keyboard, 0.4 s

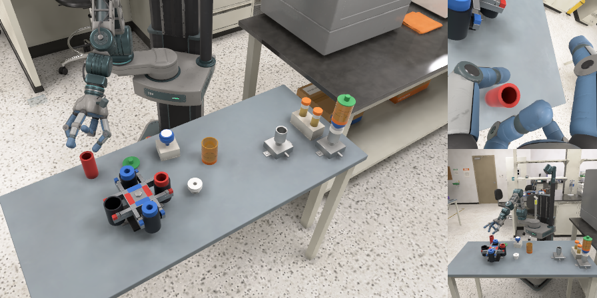R -402 912 861, -14 64 -75, -98 0 18, 55, tips 0 -37 157, 93 0 158, 0 37 158, 24 0 99. Base. Camera 1055, 3 73 69, 100 -4 0

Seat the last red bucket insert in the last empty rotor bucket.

> f6
